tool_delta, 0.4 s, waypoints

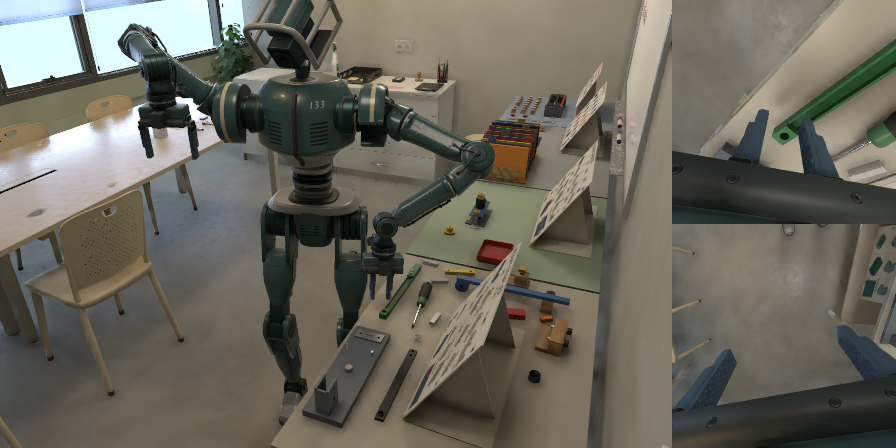R -422 440 1251, 0 100 0, 98 0 -18, 110. L 96 876 1242, -7 98 -16, 99 8 8, 34. Base. Camera 925, -2 46 89, 100 3 0

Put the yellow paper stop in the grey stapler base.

R500500499500500500500 L571596481494506439500 B500501500
